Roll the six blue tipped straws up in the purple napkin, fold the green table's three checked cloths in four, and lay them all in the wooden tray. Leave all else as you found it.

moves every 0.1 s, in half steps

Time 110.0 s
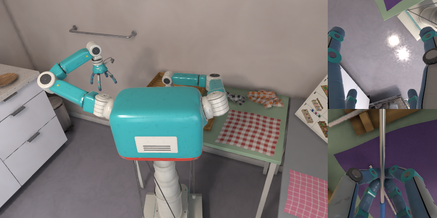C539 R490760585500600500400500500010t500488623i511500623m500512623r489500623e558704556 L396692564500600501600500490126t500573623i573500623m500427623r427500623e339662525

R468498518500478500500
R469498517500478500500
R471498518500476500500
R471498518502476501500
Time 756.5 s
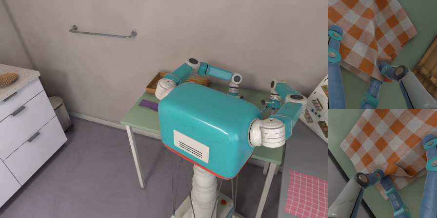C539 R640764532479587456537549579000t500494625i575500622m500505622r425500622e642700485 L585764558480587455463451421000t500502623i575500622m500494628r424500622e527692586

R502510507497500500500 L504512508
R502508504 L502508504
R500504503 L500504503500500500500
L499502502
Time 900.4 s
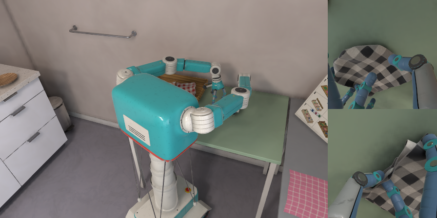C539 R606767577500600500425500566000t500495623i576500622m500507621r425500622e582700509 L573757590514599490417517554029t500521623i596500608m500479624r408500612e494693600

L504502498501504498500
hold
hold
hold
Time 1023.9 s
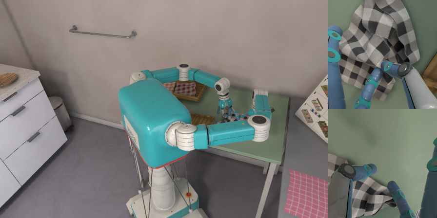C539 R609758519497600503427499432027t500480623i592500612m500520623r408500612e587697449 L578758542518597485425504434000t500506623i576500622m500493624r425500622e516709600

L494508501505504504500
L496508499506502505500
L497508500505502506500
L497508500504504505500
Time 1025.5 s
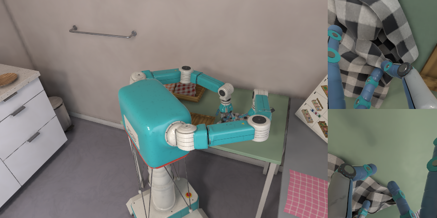C539 R609758519497600503427499432027t500480623i592500612m500520623r408500612e586697449 L576766543506600496420502440000t500506623i576500622m500493624r425500622e519709594

hold
R498498499498502499500t500498500m500503500
R498498499498506499500
R497496500500508500500
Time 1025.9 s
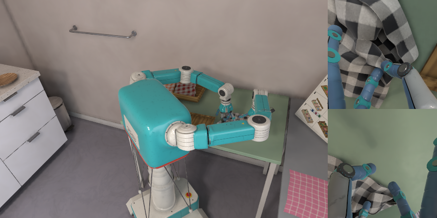C539 R609758519497600502425499434030t500478623i592500612m500522623r408500612e586697449 L576766543506600496420502440000t500506623i576500622m500493624r425500622e519709594

R497496500500510500500m500501500
R498496499500514500500
R498496499500516500500
R497496500500514500500
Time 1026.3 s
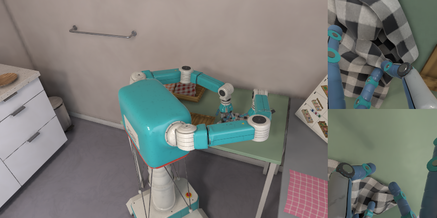C539 R609757519497600502418499442031t500478623i592500612m500523623r408500612e586697449 L576766543506600496420502440000t500506623i576500622m500493624r425500622e519709594

R497496500500514500500
R499496502500516500500
R500496500500516500500
R497496500500514500500
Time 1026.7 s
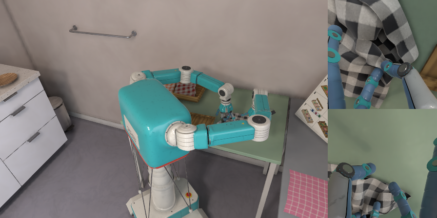C539 R609757519497600503412499452031t500478623i592500612m500523623r408500612e586697449 L576766543506600496420502440000t500506623i576500622m500493624r425500622e519709594

R497496500499514502500
R498496499499516502500
R498496499500516500500
R498496499500514500500
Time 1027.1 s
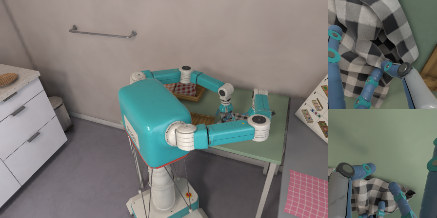C539 R609757519496600502408498461031t500478623i592500612m500523623r408500612e586697450 L576766543506600496420502440000t500506623i576500622m500493624r425500622e519709594

R497496500500514500500
R497496500500516500500
R497496500500516500500
R498498499500514500500
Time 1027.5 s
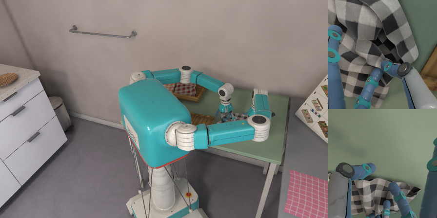C539 R609757519497600503404497472031t500478623i592500612m500523623r408500612e586697449 L576766543506600496420502440000t500506623i576500622m500493624r425500622e519709594

R499498502500514500500
R499496502499514502500
R497496500499514502500
R498496499500516500500
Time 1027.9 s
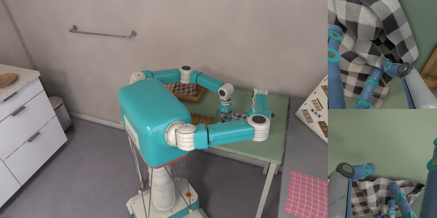C539 R609757520496600503401496484031t500478623i592500612m500523623r408500612e586698450 L576766543506600496420502440000t500506623i576500622m500493624r425500622e519709594

R498496499500516500500
R498496499500516500500
R497496500500514500500e500492503
R497496500500514500500
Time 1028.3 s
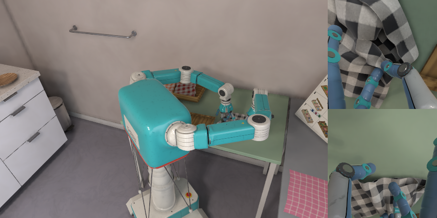C539 R609757520496600503400496496031t500478623i592500612m500523623r408500612e586697450 L576766543506600496420502440000t500506623i576500622m500493624r425500622e519709594

R497496500500516500500
R496500502499516502500
R495500504499514502500
R495500504499514502500
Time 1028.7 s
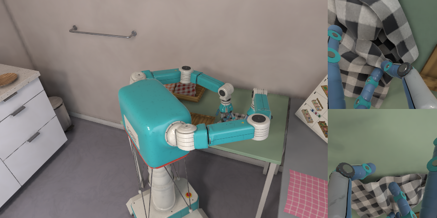C539 R608757521495600503400495508031t500478623i592500612m500523623r408500612e586697450 L576766543506600496420502440000t500506623i576500622m500493624r425500622e519709594

R493500502500514500500
R493500502500516500500
R496500502500516503500
R495500504500514503500
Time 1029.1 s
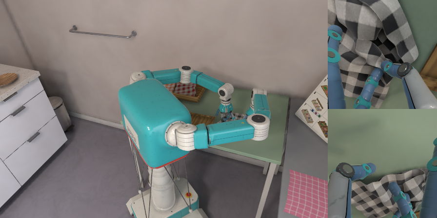C539 R607758521494600503402494519031t500478623i592500612m500523623r408500612e586697451 L576766543506600496420502440000t500506623i576500622m500493624r425500622e519709594

R493500502500514500500
R493500502500514500500
R494502501499516502500
R495502504500516503500
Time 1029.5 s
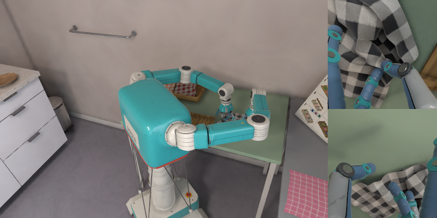C539 R606759522494600504405493531031t500478623i592500612m500523623r408500612e586698451 L576766543506600496420502440000t500506623i576500622m500493624r425500622e519709594

R495500504500514503500
R493500502500514500500
R493500502500516500500
R496500502499516502500
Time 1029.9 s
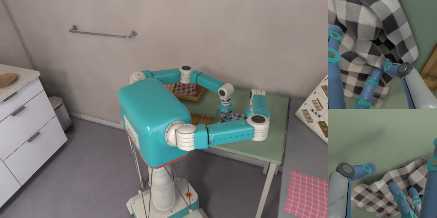C539 R605759523493600505409492541031t500478623i592500612m500523623r408500612e586698451 L576766543506600496420502440000t500506623i576500622m500493624r425500622e519709594

R495500504499514502500
R493502502499514502500
R493502502502514501500
R493500502502516501500
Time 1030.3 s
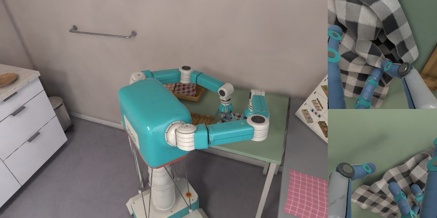C539 R604760524492600505415491551031t500478623i592500612m500523623r408500612e586699452 L576766543506600496420502440000t500506623i576500622m500493624r425500622e519709594

R496498502499516502500
R495500504499514502500
R495500504500512500500e501494506
R494500501500508500500
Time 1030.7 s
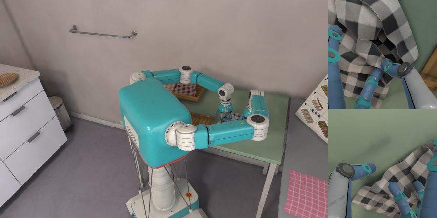C539 R603761524492600505420490560031t500478623i592500612m500523623r408500612e586699452 L576766543506600496420502440000t500506623i576500622m500493624r425500622e519709594

R497496500500506500500
hold
R498498499
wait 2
R497498500 L497498500500502500500
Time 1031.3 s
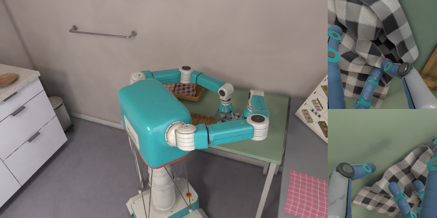C539 R603761524492600506421490561031t500478623i592500612m500523623r408500612e586699452 L576766543506600496420502440000t500506623i576500622m500493624r425500622e519709594

R494498501 L497496500498504499500
R493500502 L496496499497504498500
R492502501 L494494501497506498500
R492502501500498500500 L496494502498508496500
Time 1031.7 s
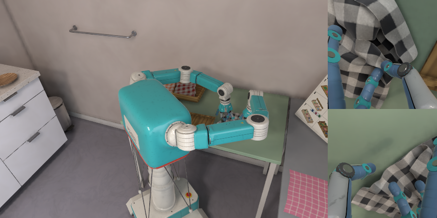C539 R602762525492600505421490561031t500478623i592500612m500523623r408500612e586699452 L575765543507600494418502443000t500506623i576500622m500493624r425500622e518709596

R490502503 L496494502498508496500
R490502503501498498500 L494494501497508498500
R490502503 L496494502497508498500
R490504503 L496492502498506496500
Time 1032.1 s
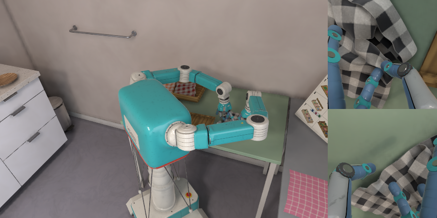C539 R600763526492600506421490560031t500478623i592500612m500523623r408500612e586700453 L575765544509599491415503448000t500506623i576500622m500493624r425500622e517710598

R490504503500498500500 L496492502498506496500
R490502503 L496494502498508496500
R490502503 L496494502498508496500
R490506503501498498500 L496494502497506498500
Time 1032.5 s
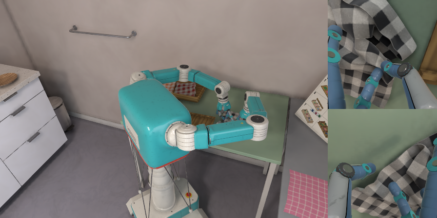C539 R598764526492600506420490559031t500478623i592500612m500523623r408500612e586700453 L574764544511599489412505452000t500506623i576500622m500493624r425500622e516710601

R490510503 L497494500497506498500
R490514503 L496496499
R492514504
R493512502
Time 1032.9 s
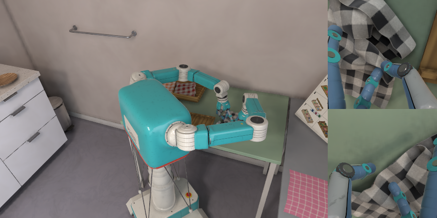C539 R597767527493600506419491559031t500478623i592500612m500523623r408500612e586702454 L574763545512598487411505455000t500506623i576500622m500493623r425500622e515710602

R494508501 L498496499
R497504500
hold
hold
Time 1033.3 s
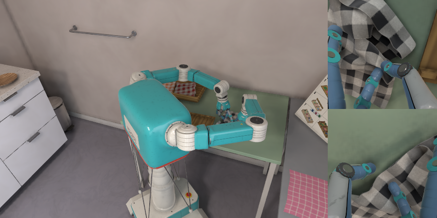C539 R596769528493600506419491558031t500478623i592500612m500523623r408500612e586703454 L574763545512598488411505455000t500506623i576500622m500493624r425500622e515710602

hold
R494498501498500499500
R489500504
hold
hold
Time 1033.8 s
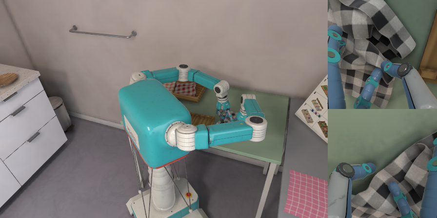C539 R595770528493600505419491559031t500478623i592500612m500523623r408500612e586703455 L574763545512598488411505455000t500506623i576500622m500493624r425500622e515710602

hold
R498498499
R497500500
R498502499
R498504499
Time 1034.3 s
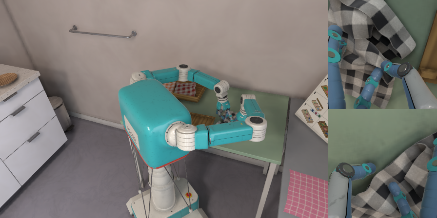C539 R595770528493600505419491559031t500478623i592500612m500523623r408500612e586704455 L574763545512598488411505455000t500506623i576500622m500493624r425500622e515710602

hold
R497502500t500499501
R497504500
hold
hold
R497502500
Rt500498501
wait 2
Rt500504501m500495500
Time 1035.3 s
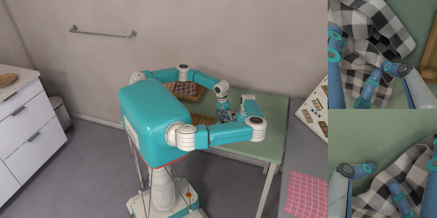C539 R595770528494600505419492559031t500478623i592500612m500523623r408500612e586704455 L574763545512598488411505455000t500506623i576500622m500493624r425500622e515710602

R496502502
R493504502t500505500m500495500
R493502502t500505500m500495500
R493502502t500505500m500495500
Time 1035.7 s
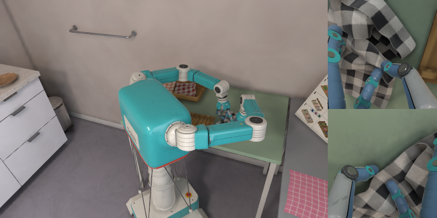C539 R595770529494600505419492559020t500484623i592500612m500517623r408500612e586704455 L574763545512598488411505455000t500506623i576500622m500493624r425500622e515710602

R493502502t500505500m500495500
Rt500505500m500495500
Rt500504500m500494500
Rt500504500m500494500
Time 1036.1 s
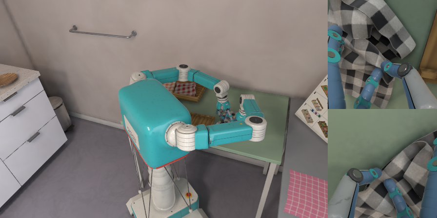C539 R594770529493600505419492559009t500490623i592500612m500512624r408500612e586704456 L574763545512598488411505455000t500506623i576500622m500493624r425500622e515710602

Rt500505500m500494499
R498504499t500505500m500494499
R498504499t500506499m500499499
Rt500505497m500492496
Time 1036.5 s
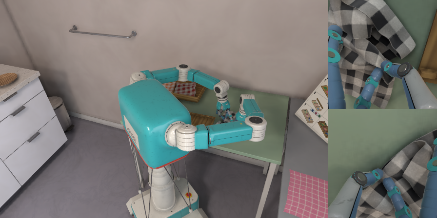C539 R594770529493600506419491559004t500493624i592500612m500510624r408500612e586704456 L574763545512598488411505455000t500506623i576500622m500493624r425500622e515710602

R497504498t500512492i501500499m500481489r498500499
R497502498t500518488i499500501m500473482r501500501
Rt500519488i496500503m500473481r504500503
R498502499i496500503r506500504
Ri496500503r505500504
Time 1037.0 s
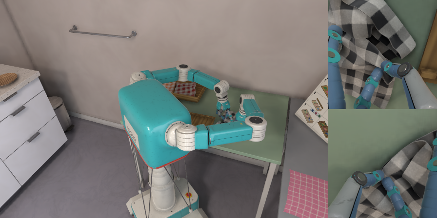C539 R594770529493600506419491559001t500494623i589500615m500508623r411500615e586704455 L574763545512598488411505455000t500506623i576500622m500493624r425500622e515710602

Ri495500503r506500504
Ri496500502r506500504
Ri497500502r503500502
R498498499i496500502r503500501
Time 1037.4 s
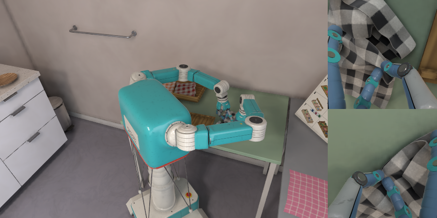C539 R594770529493600506419491559001t500494623i584500618m500508623r417500619e586704456 L574763545512598488411505455000t500506623i576500622m500493624r425500622e515710602

Ri495500503r502500501
Rt500517488i497500502r502500501
Ri497500501r504500502
Ri499500500r503500502
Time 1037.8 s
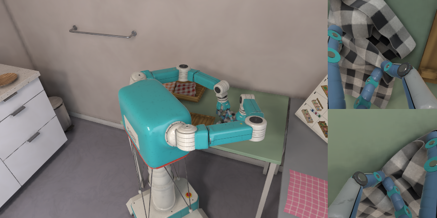C539 R594770529493600506419491559000t500496622i579500621m500509624r420500620e586704455 L574763545512598488411505455000t500506623i576500622m500493624r425500622e515710602

R498498499i499500500r503500501
Ri497500501
Rt500512491
Rr502500501
Rt500511492i499500500m500478484r501500500
Rt500505496i507500496m500487491r493500497
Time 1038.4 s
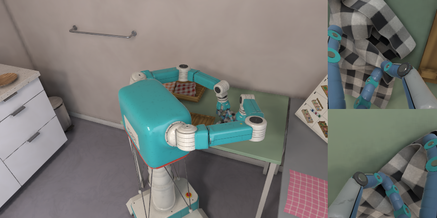C539 R594770529493600505419491559000t500498621i576500621m500505622r424500621e586704455 L574763545512598488411505455000t500506623i576500622m500493624r425500622e515710602

Rt500494501i514500492m500501498r488500493
Rt500490502i517500490m500508501r486500491
Rt500491502i514500490r489500493
Rr490500493
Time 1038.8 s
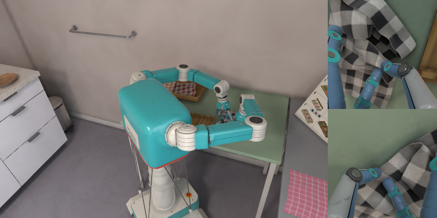C539 R594770529493600505419491559008t500489622i593500611m500510622r409500613e586704455 L574763545512598488411505455000t500506623i576500622m500493624r425500622e515710602

hold
Ri502500498
Ri502500498
Ri502500498
hold
Ri504500496
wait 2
R498496499498498499500t500493500m500507500
